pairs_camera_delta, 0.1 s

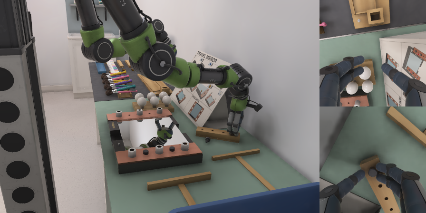R 294 93 1040, -5 94 33, -55 25 -79, 20, tips 0 -23 145, 12 15 146, -12 13 146. L 39 -174 1394, -3 93 37, 100 1 5, 33, tips 0 25 145, 12 -24 147, -12 -24 146. Base. Camera 505, 3 -93 -37

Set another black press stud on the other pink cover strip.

R: position x=-1 y=-1 z=-1 rotation rx=+1.3 ry=+0.3 rz=-0.6 grip=-1 thumb thumb_x=+0 thumb_y=+3 thumb_z=+0 index index_x=+0 index_y=+3 index_z=+0 middle middle_x=+0 middle_y=+3 middle_z=+0 | L: grip=-1 thumb thumb_x=+0 thumb_y=+0 thumb_z=+0 index index_x=+0 index_y=-1 index_z=+0 middle middle_x=+0 middle_y=+0 middle_z=+0 | base forward=+0 left=+0 turn_left=+0.0
